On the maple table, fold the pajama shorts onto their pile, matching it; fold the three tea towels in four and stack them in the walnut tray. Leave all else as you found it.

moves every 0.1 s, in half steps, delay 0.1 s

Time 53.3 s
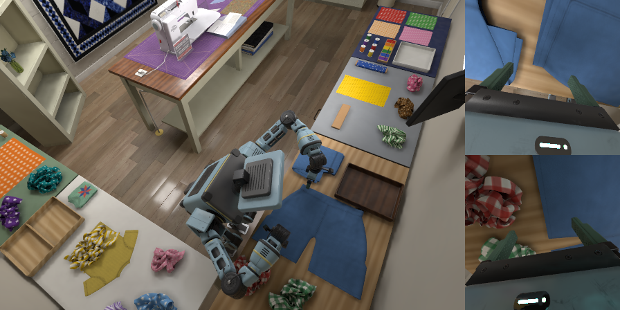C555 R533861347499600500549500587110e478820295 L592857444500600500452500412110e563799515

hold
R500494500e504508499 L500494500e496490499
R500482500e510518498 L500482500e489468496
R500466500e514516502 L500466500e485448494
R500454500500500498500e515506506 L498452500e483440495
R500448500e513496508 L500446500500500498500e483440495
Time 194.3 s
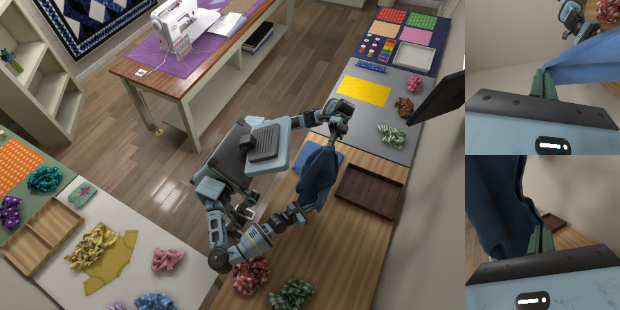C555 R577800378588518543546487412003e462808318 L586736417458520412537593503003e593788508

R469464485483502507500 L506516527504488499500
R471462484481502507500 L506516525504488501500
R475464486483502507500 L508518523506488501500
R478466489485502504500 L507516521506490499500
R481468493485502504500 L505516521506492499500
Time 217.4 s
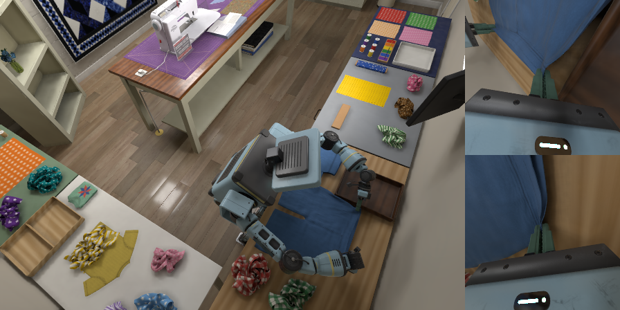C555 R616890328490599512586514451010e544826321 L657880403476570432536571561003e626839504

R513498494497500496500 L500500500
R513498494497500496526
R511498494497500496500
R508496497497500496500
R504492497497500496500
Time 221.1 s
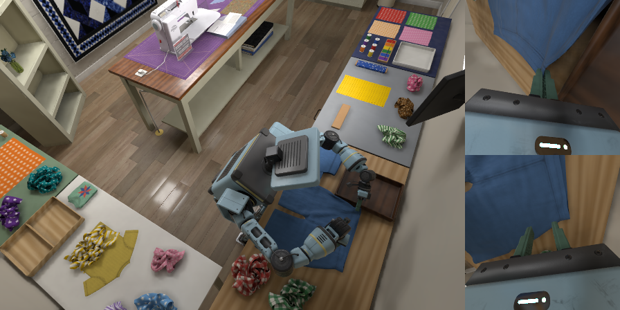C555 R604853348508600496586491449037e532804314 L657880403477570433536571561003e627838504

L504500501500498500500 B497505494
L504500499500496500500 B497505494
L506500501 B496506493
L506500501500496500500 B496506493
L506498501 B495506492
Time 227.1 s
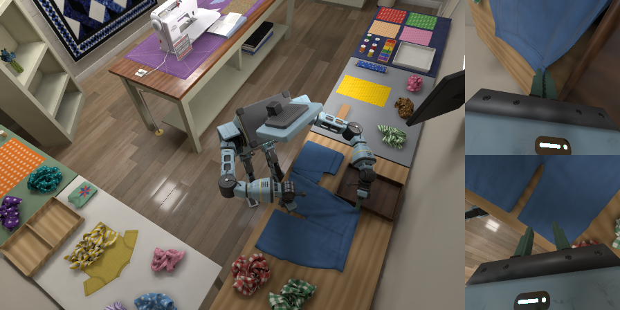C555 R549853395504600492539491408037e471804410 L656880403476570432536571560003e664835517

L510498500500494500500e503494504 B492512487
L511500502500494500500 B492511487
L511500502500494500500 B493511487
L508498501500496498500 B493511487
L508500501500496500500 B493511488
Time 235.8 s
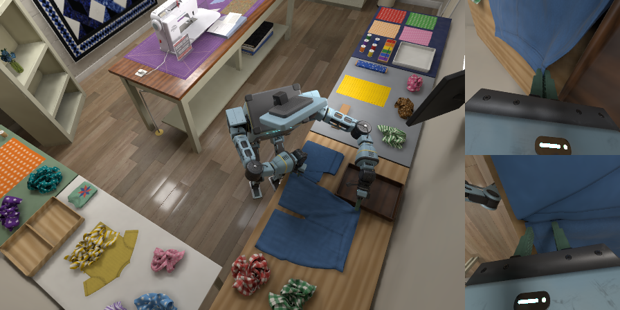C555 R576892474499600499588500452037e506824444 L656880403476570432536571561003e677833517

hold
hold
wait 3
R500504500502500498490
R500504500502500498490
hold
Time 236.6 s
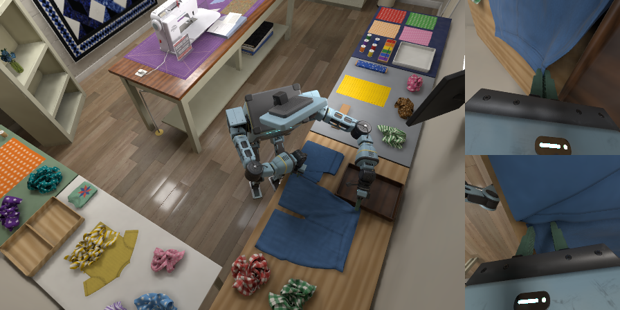C555 R576893474500600500588500452026e505825444 L656880403476570432536571561003e677833517

hold
R500504500500500500490
R500504500500500500490
R500504500500500500503
hold
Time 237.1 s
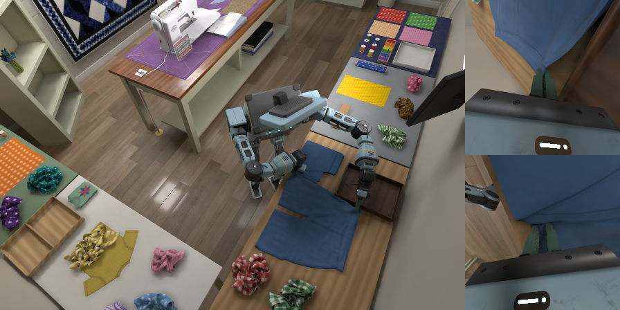C555 R576893474500600500588500452018e505825444 L656880403476570432536571561003e677833517

R500504500500500500491
R500504500500502500491
R500504500500502500491
R500504500500500500495
hold
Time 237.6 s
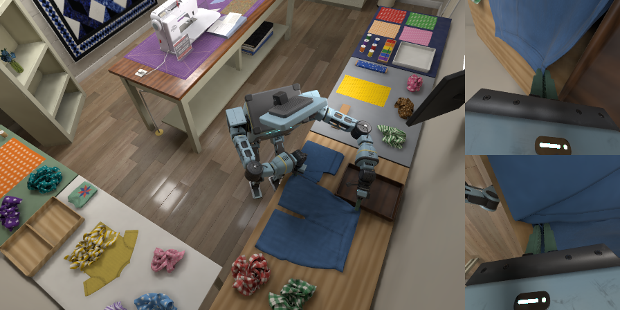C555 R576893474500600500587500451003e505825444 L656880403476570432536571561003e677833517

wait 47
R500500500 L500500500502500500500
R500494498 L500498498504498497500
R501484496 L499496496505498495500
R501474494 L497494496505498495500
R501470492 L497492494507498495500
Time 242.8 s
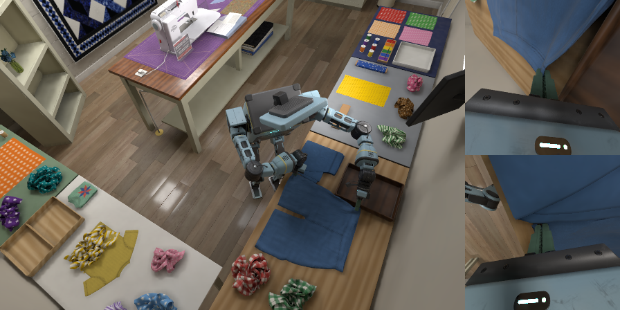C555 R576890473500600500588500452002e505823444 L656879403478572434537568563003e676832515

R499468492 L497494494509498494500
R498466490 L496492490511498492500
R496466486 L496490488511498490500
R496460485 L494486487512498488500
R493456483 L494484485514496488500
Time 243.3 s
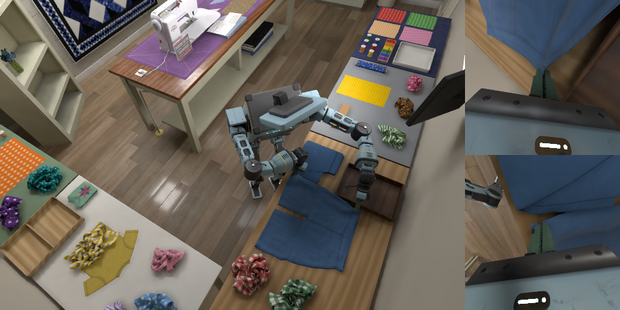C555 R576881470500600500588500452002e503818443 L655877400485579441540560569003e673829509

R493454481e488464498 L493480481516496487500
R492452477e488468498 L493482481516496487500
R492454477e486470498 L493480481516498487500
R491458481e486476498 L493484481516498487500
R493460483498500500500e490478500 L495480481512498488500
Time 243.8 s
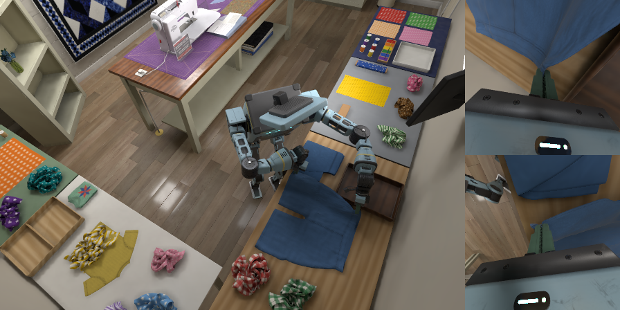C555 R574870465500600500588500452002e500812442 L653873396495587451544546577003e667824499

R494468485 L496488486513498490500
R496476488 L496488488509498493500
R497484492 L497494494505498495500
R499492496
hold
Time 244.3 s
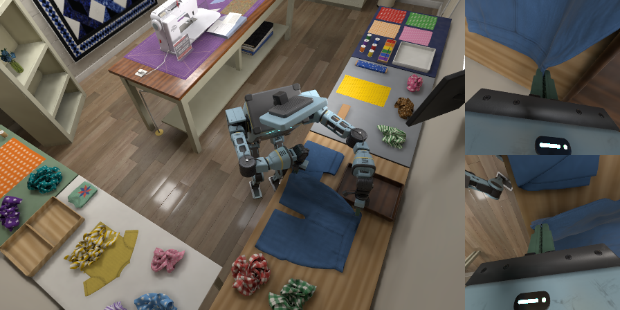C555 R572862461500600500587500452002e497807442 L651869393503592460546535582003e660820491

L500500498
L500500498
hold
hold
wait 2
R497494494502500500500 L497496494502500498500
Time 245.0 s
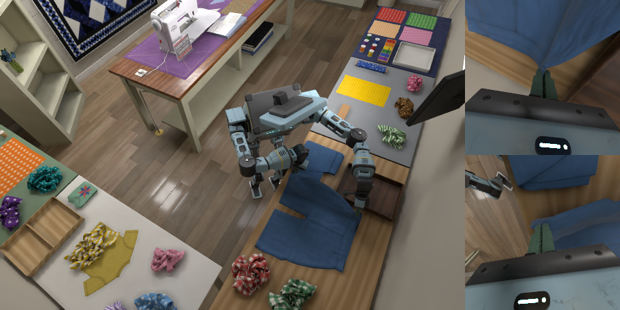C555 R572862461500600500588500452002e497807442 L651869392502592460546535582003e660820491

R492486489 L494492489505498495500
R489476480502500498500 L489486480507498495500
R486470474504500497500 L486484474509498493500
R483466472506500497500 L485480472511498492500
R483466472 L485480472511498492500
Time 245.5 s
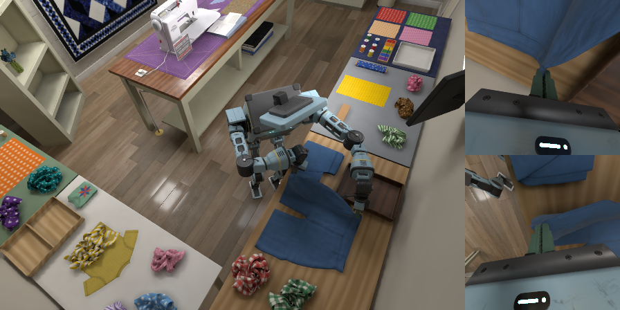C555 R570856457501600502588500452002e492806441 L649866388507594465546528584003e648817483

R488474478502500500500 L488484478507500493500
R494482485502500500500 L494488485505500495500
R497490494 L499494494
hold
L500500500500500498500
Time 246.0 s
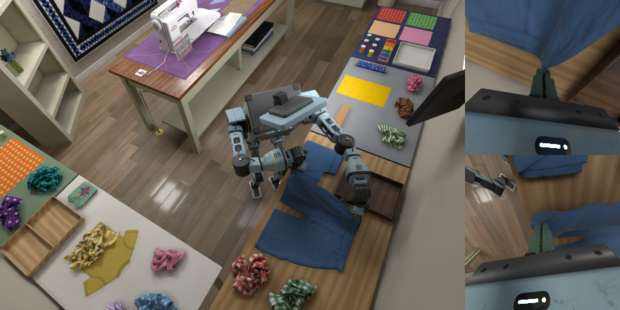C555 R567851453502600504588500452002e489804441 L646863384510595471546521586003e638815477

hold
hold
B502498500
B509492500
B518484500
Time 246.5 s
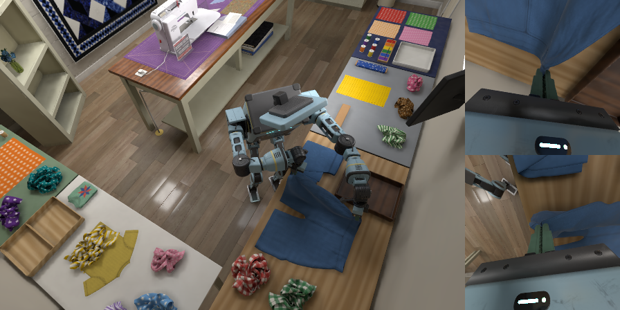C555 R567851453502600504588500452002e489804441 L646863384511595471547521586003e638815477

B525477500
B531472500
B535469500
B536468501
B534469501
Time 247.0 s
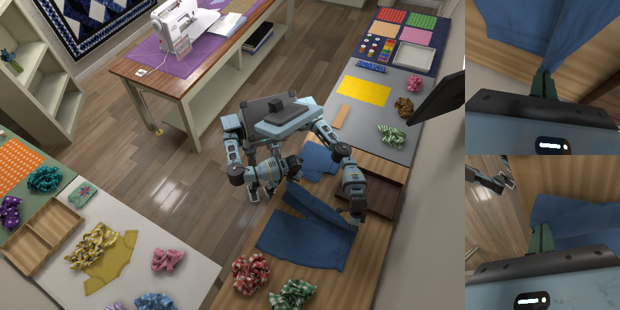C555 R557851434502600504588500452002e478804420 L636863365511595471547521586003e626815456

B531472500
B525478500
B517485500
B509492500
hold
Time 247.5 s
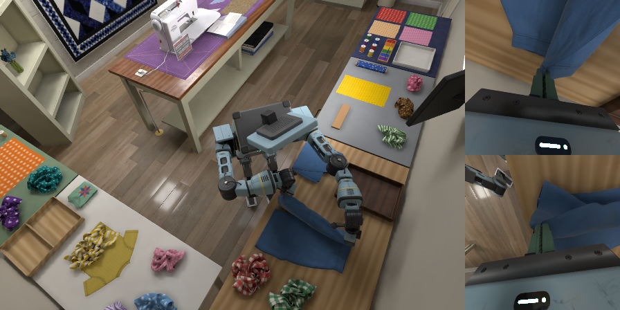C555 R549851418502600505588500452002e471804407 L628863349511595471546521586003e619815442

hold
hold
hold
hold
L500498500
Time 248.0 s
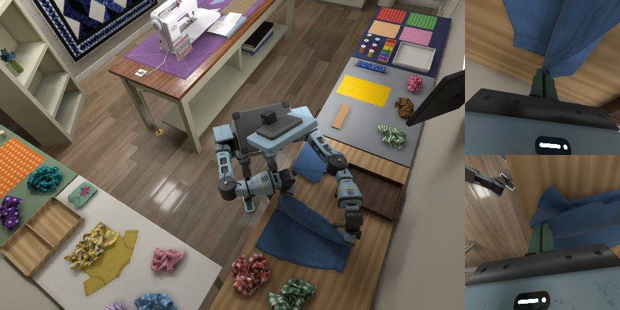C555 R549851418502600504588500452002e471804406 L628863349511595471546521586003e619815442

L500498502
L503498504 B501499500
L503500506 B502498500
L503502508 B503497500
L506502509 B504496500
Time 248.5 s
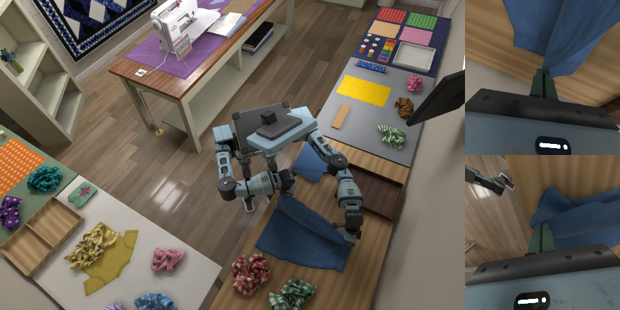C555 R548851417502600504588500452002e470804406 L628862349511595470547521586003e620815442

L508500511 B505496500
L508500515 B506495500
L509500517 B507494500
L509500519 B507493500
L509500519 B508492500
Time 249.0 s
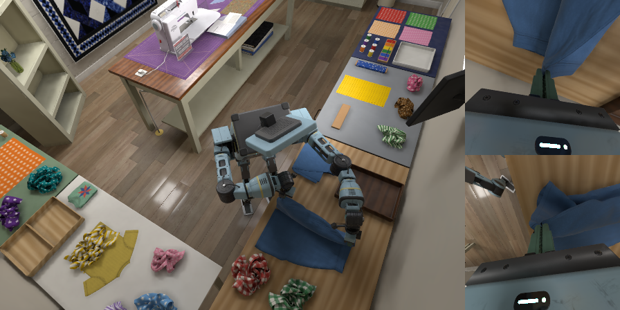C555 R547851414502600504588500452002e469804402 L628863349511595470546521586003e625815442

L512500522 B509492500
L514500522 B510491500
L514500524 B510490500
L514500526 B510490500
L515498528 B511490500
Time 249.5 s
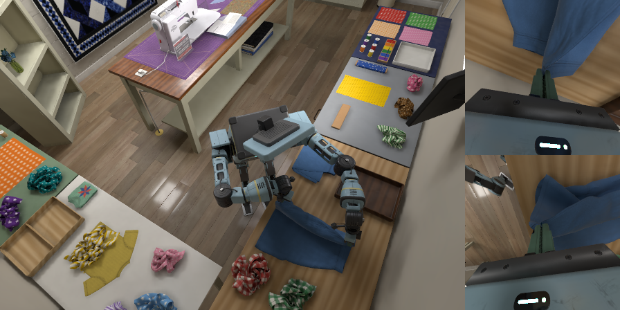C555 R543851407502600504588500452002e464804395 L628863349511595470546521586003e631815442

L517500528 B512489500
L517502528 B512489500
L515500528 B512489500
L515498530 B512489500
L517500532 B512488500
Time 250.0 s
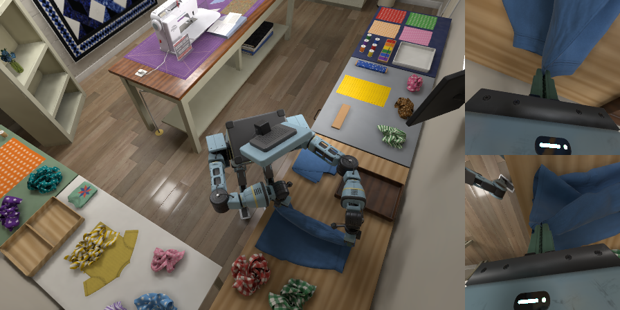C555 R539851400502600504588500452002e461804389 L628863349511595470547521586003e634816441

L517500532 B513488500
L517500530 B513488500
L517500528e520494525 B512489500
L517500530e520494525 B512489500
L515498530e521496527 B512489500
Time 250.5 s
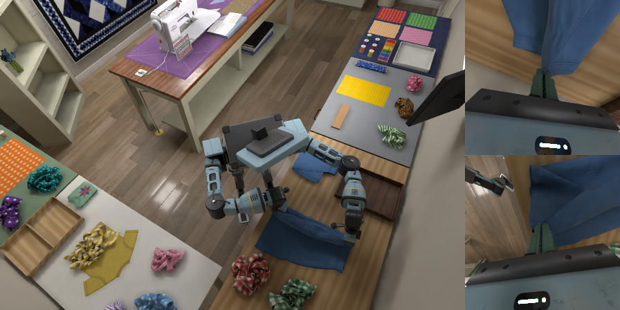C555 R534851392502600504588500452002e456804381 L628863349511595471546521586003e636816441

L515502528 B511489501
L514498526 B511490500
L514500526 B511490500
L514502524 B510491500
L512500522 B509491500
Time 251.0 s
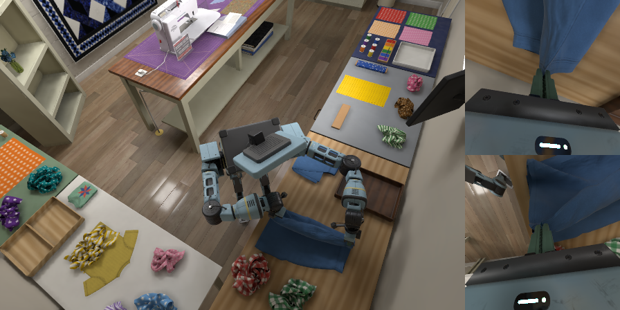C555 R530851384502600504588500452002e452804372 L628863349511595470546521586003e637816441

L512498522 B509492500
L511500520 B508493500
L511502517 B507494500
L508500515 B506494500
L506498513 B505495500
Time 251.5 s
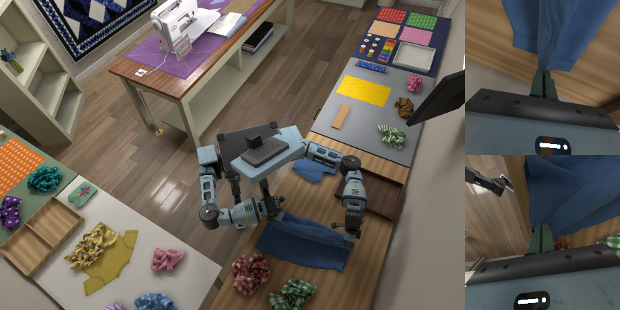C555 R527851379502600504588500452002e449804367 L628863349511595471546521586003e637816441

L506498511 B505495500
L506500509 B504496500
L505500505 B503497500
L503500504
hold
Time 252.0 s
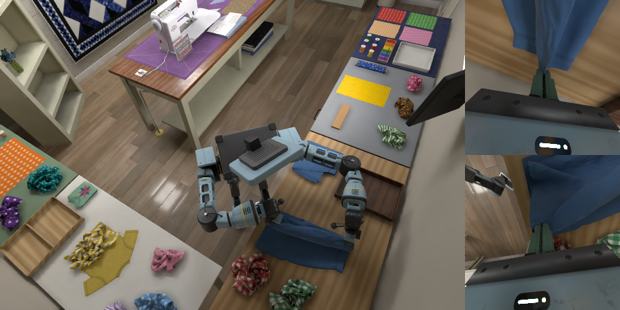C555 R526851377502600504588500452002e448804365 L628863349511595471546521586003e637816441

hold
hold
hold
L500498500
hold
hold
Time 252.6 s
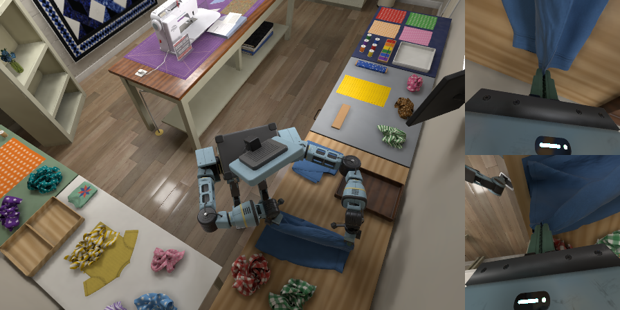C555 R526851377502600504588500452002e448804365 L628863349511595471546521586003e637816441

hold
R497508494502500500500 L497506492502500500500
R492518487504500497500 L494512485504500499500
R486532474507500495500 L488520474508500497500
R481544467511500494500 L484524466507498495500
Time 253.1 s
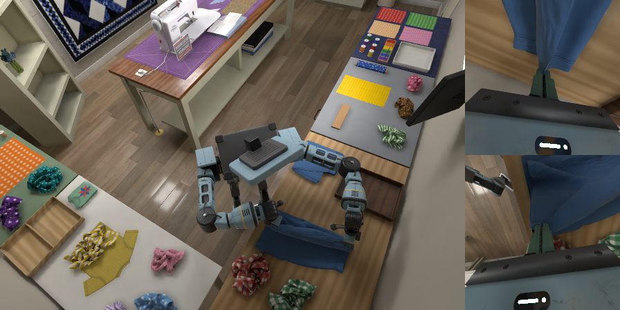C555 R525854375504600506588500452002e446806365 L627864347511595472546519586003e636816439

R478554463513502494500 L482530460509498494500
R478556461513502494500 L481534458512498496500
R478554465511500492500 L482534462512500496500
R481552469511500492500 L484534466509500494500
R484550474511500494500 L487534472509498494500
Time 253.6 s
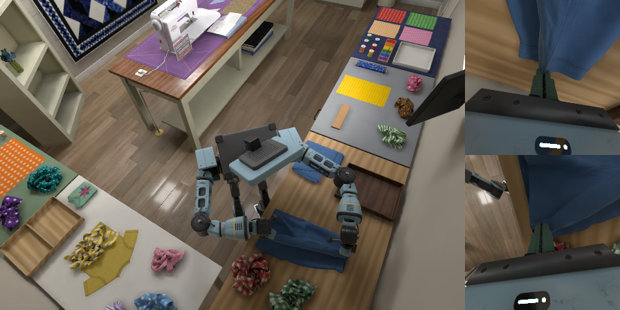C555 R519868365510598518588500452002e437817364 L622873337515597482546509588003e626819425

R486550478511500494500 L490536475510498496500
R487552480511500494500 L490538477510498496500
R487552480511500494500 L491540479509500494500
R489548482511500494500 L491538481509500494500
R492544485509500494500 L494534485508500497500
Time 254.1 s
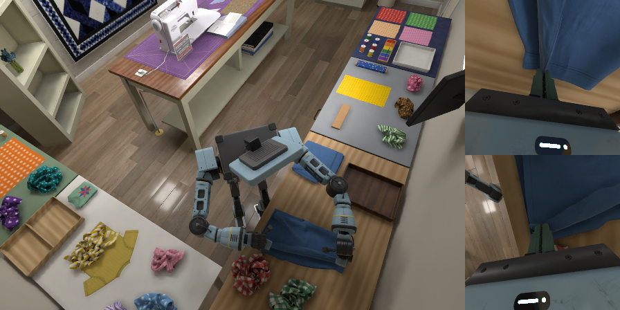C555 R515882359515595528588500452002e432828365 L619883330519598491545499589003e615823413

R494532491507500495500 L494526489506498497500
R495520495 L497518492
R497510496 L497508496502500500500
hold
hold
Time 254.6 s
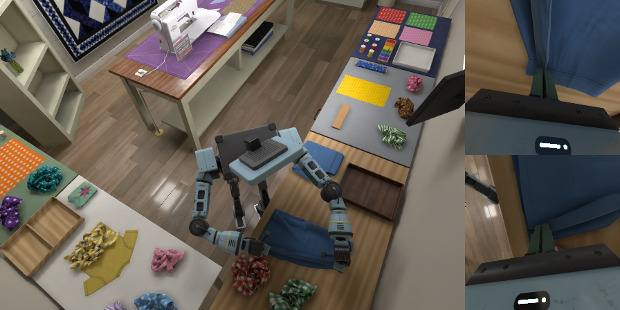C555 R514889357518593533588500452002e431833366 L618888328520598495545495589003e608826408

hold
R498500500500500500506 L502502500500500500510
L500502500500500500506
R500500498
hold
hold
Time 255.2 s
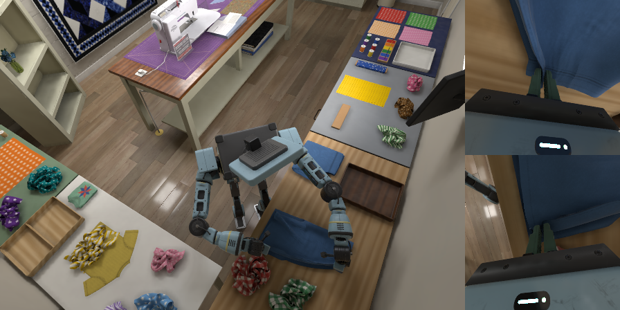C555 R514889357518593533588500452007e431833366 L618888328520598495545496589008e607826408

hold
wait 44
R500500500500500500513 L500500498500500500514
hold
R500498498500500500515 L500498498500500500515
hold
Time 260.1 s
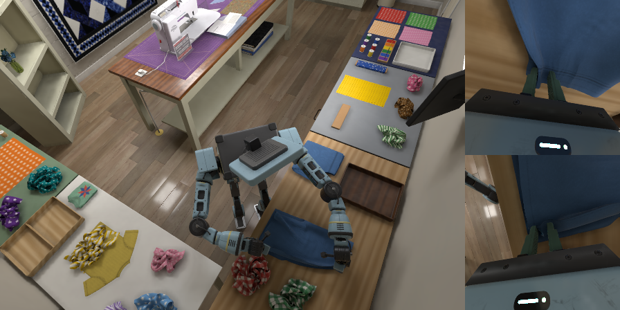C555 R514889357518593533588500452020e431833366 L618888328520598495545495589022e607826408

R500496500500500500504 L500496498
R500490500 L500490500
R500484500498500500504 L498484502498500500500
R504476501496500503500 L500474502
R507468503494500503503 L501466504498500500500e516478512
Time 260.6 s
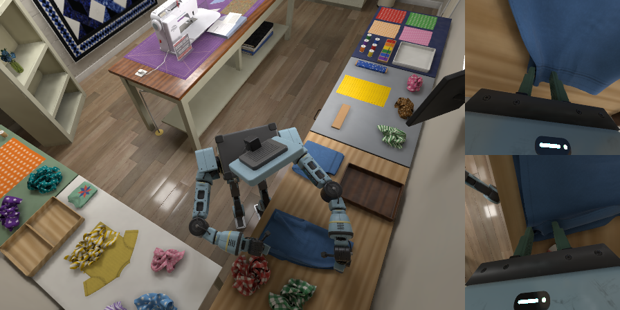C555 R514886357518593532588500452038e431831365 L618885328520598494545496589030e608824408

R509464503492500503500e507468495 L499460504496500503500e520474513
R509466503493500505504 L499458506496500503500
R511472504493500505500 L499460506496502503500
R511484504493500505509 L499466508496500503500
R517494503492500503500 L500468514494498503500
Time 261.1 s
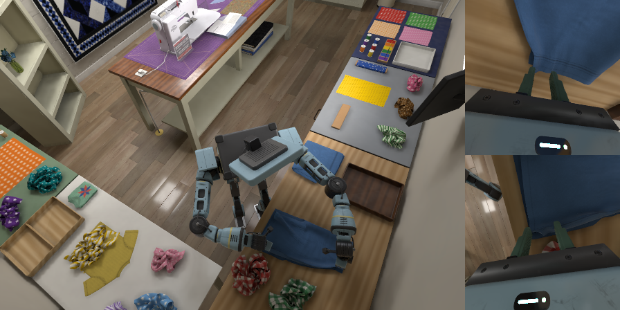C555 R516877358514596525588500452052e434825364 L618875329519598491545500589030e614819412

R525500504490498504513 L504470524494494503503
R535504503488496504500 L506472538495488505500
R545506501489494506515 L508474551493484505505
R551508500489494506500 L512472565491480506500
R555510501488492504515 L516472574491476507504e559488576
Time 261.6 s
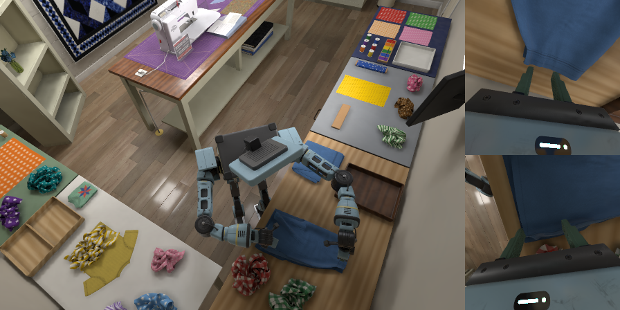C555 R524878358510598518589499454081e442823364 L618868337517598487538506592037e623817421

R557510501488492504500 L517472582491474509500e555488580
R557510499488492504511 L518474586491472509504e553494591
R551512500488492504500 L518476590491470509500e547498594
R544512499488492504504 L519476592491468509504e539496593
R534512499492494503500 L518476590492468511500
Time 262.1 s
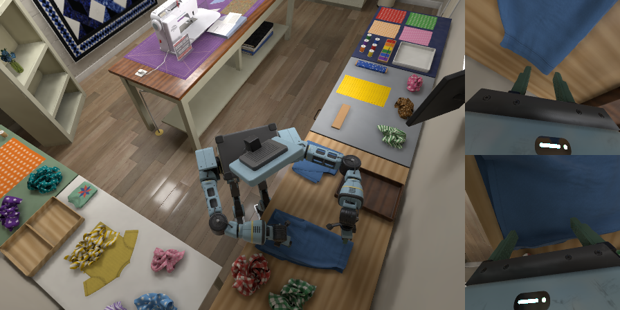C555 R538881358504600508592499461106e459823366 L623860359514597481514517598045e638815443

R524514500494496503500 L518478588492470511504
R512520500494496503500 L517484582493472509500
R508520499494498503500 L516484574493474509500
R504524499496498503500 L512486563495478509500
R504524499 L510490553495482507503
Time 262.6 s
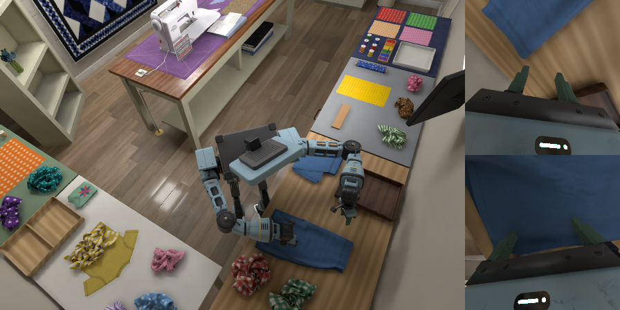C555 R544886358501600501594500465110e468824369 L628854384511596476483526595053e645815472

R502520500498498500500 L508494537497488505500
R502514500 L505496521498492502500
R502508500 L502498510500496502500
hold
hold
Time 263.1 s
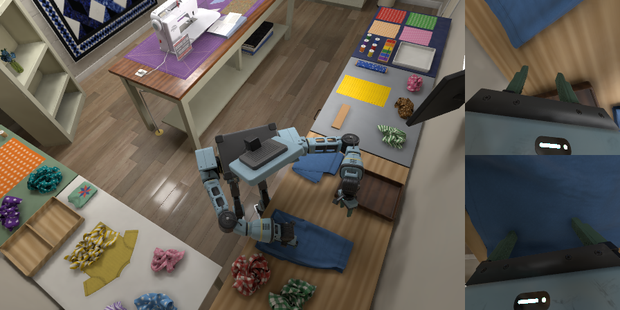C555 R545890358500600500594500466110e469825370 L630853391510596475474527593056e645815478

hold
R492500501500502500500
R484502503500504500500
R476506500500504500500
R471508498500506500500
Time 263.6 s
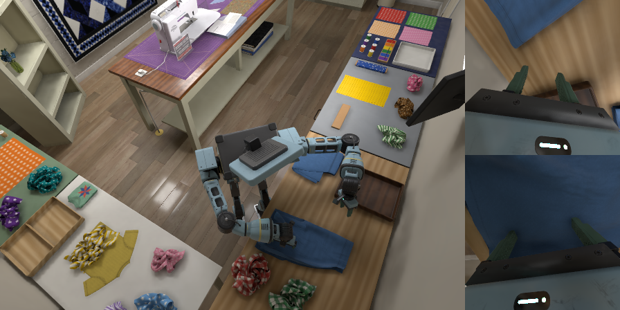C555 R542890358500600500593500464110e466826368 L630853391510596475474527593056e645815478

R471506497500506500500
R475504494500504500500
R480504489500504500500
R483502482
R484500478500502500500
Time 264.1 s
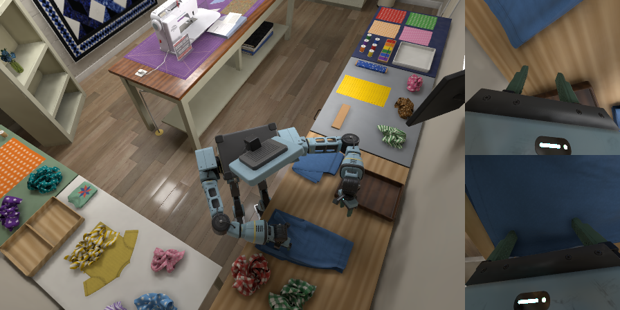C555 R536891356501600500592500460110e460826367 L630853391510596475474527593056e645815478

R484500476500502500500
R482500475500502500500
R481500473
R481500473500502500500
R483500472
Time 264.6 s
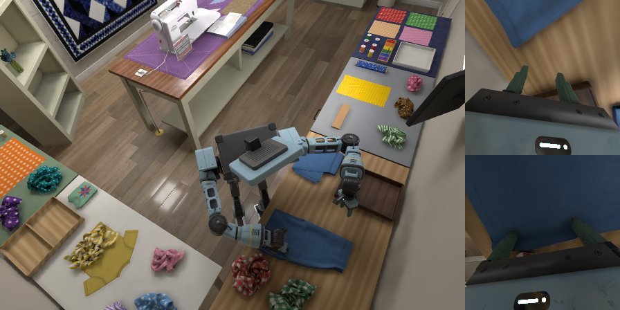C555 R531891349501600500591500459110e456826366 L630853391510596475474527593056e645815478

R486500476
R486500478500502502500
R489500482
R492498485
R496492488
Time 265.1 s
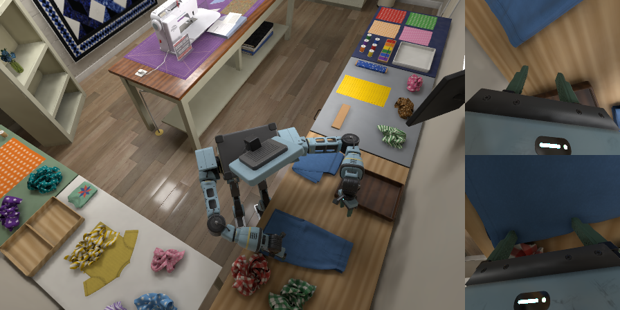C555 R528891344500600500591500458110e454826365 L630853391510596475474527593056e645815478

R499482492
R501472494
R503468493
R503472493
R503480495
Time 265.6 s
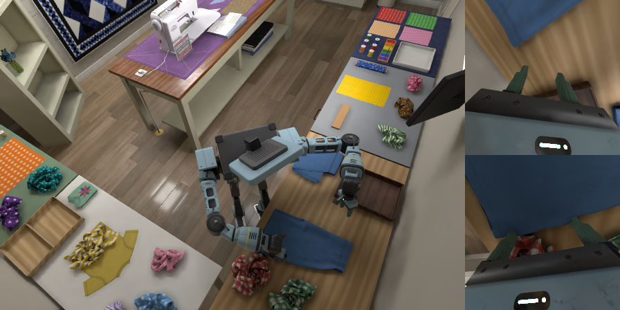C555 R528885342500600500591500458110e454823365 L630853391510596475474527593056e645815478

R502488498
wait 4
R498500500 L500500498 B500500501
L499500496 B500499502
R496500499500502500500 L499500494500502500500 B500499503
R494500499 L497500492 B500498505
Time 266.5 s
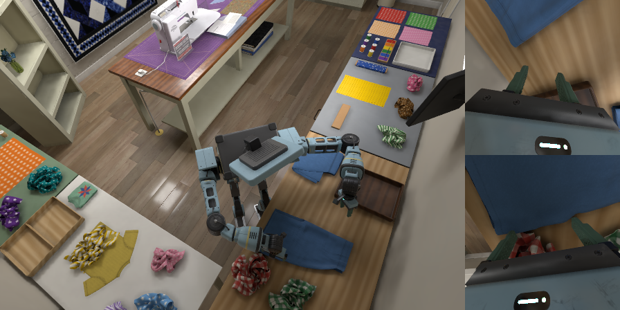C555 R528883341500600500591500458110e455822365 L630853391510596475473527593056e645815478

R494500499500502500500 L496500490500502500500 B501498506
R492500499500502500500 L496500490500502500500 B501497507
R490502500500504500500 L496500488500504500500 B501497507
R490500500 L496500486500504500500 B501496509
R490500500500504500500 L496498485500504500500 B501496510
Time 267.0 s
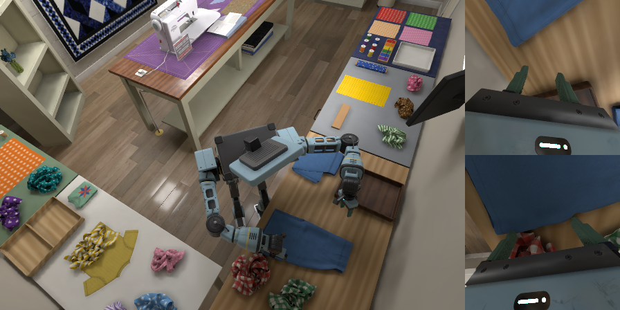C555 R528883341500600500591500458110e454822362 L630853391510596475474527593056e643815478

R488500500500504500500 L495500483500504500500 B501496511
R486500498500504500500 L493500483500504500500 B501496512
R486500498500506500500 L493500483500506500500 B501495513
R484500499500506500500 L493500479500506500500 B501494514
R482500499500506500500 L492500477500506500500 B501494515
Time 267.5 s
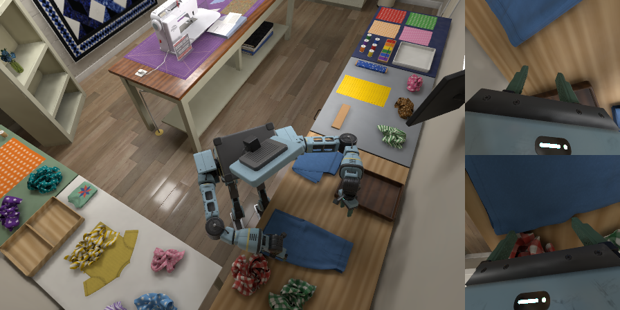C555 R529883341500600500591500458110e453821360 L630853391509596475474526593056e641815479

R482500499500506500500 L492500477500506500500 B501494516
R482500499500506500500 L492500475500506500500 B502493516
R480500499500506500500 L492500475500506500500e500490478 B502493517
R477500498500508500500 L491500471500508498500e498492476 B502493518
R477500498500508500500 L492498473500508498500 B501493519
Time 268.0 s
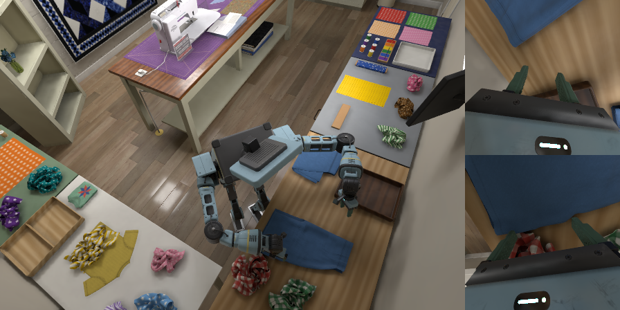C555 R528883341500600500591500458110e452821354 L630853391509596475473526593056e638814479

R480500501500508500500 L490500473500508500500 B501492520
R476502500500508500500 L491500471500508500500 B502492521
R475500498500508500500 L489500467500508500500 B502491521
R475500496500508500500 L488502465500508500500 B502491522
R474500500500508500500 L489502467498508500500 B502491522
